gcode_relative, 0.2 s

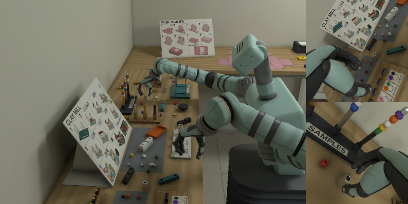R 637 -485 43, 0 0 -100, 96 -27 0, 34, tips 13 16 105, 20 63 106, 5 62 105. L 398 356 228, 0 0 -100, -91 42 0, 40, tips 13 -13 105, 20 -65 106, 5 -66 105. Base. Camera 417 1170 783, 10 -90 -43, -100 -10 -2

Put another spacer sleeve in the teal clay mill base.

T1 G91 G1 X-0.2 Y2.1 Z-10.7 A0.0 B0.0 C0.0 S27.9
T1 M100 (index) -1.0 0.4 -1.2
T2 G91 G1 X0.0 Y0.0 Z0.0 A0.0 B0.0 C0.0 S40.2
